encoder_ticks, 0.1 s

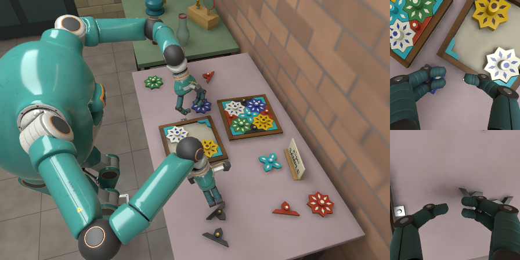R joints 57 79 -28 115 -112 88 -51, 516 -355 885, 32 -9 -94, 8 -99 12, 22, tips 0 -20 129, 12 19 130, -12 19 130. L joints 92 41 -55 109 -112 91 -62, 498 2 903, 26 -20 -94, -80 -59 -10, 30, tips 0 24 130, 12 -23 130, -12 -23 131. Torso joints 416. Camera 386 -784 1742, 9 63 -77, 99 -14 1
2701,2951,1732,3352,777,3055,1469,22,0,-20,129,12,19,130,-12,19,130,3092,2515,1424,3290,771,3087,1339,30,0,24,130,12,-23,130,-12,-23,131,416

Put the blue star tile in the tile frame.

2701,2951,1733,3352,777,3055,1469,21,0,-19,129,12,19,131,-12,19,131,3066,2563,1434,3269,765,3062,1309,30,0,24,130,12,-23,131,-12,-24,131,416
